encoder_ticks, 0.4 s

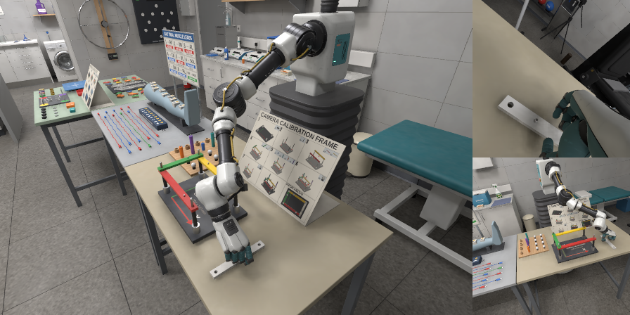R joints -15 62 59 105 -35 -52, 281 -660 814, 0 0 -100, 100 0 0, 21, tips 16 22 107, 17 72 108, 7 44 74, -10 40 66, -21 39 60. Torso joints 449. Base. Camera 705 -939 1466, -71 48 -52, 58 82 -4
1880,2756,2725,3246,1655,1453,21,16,22,107,17,72,108,7,44,74,-10,40,66,-21,39,60,449,0,0,2048

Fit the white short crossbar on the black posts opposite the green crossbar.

1916,2730,2689,3229,1639,1425,21,16,22,107,16,73,108,7,44,74,-10,40,66,-21,39,59,449,0,0,2048
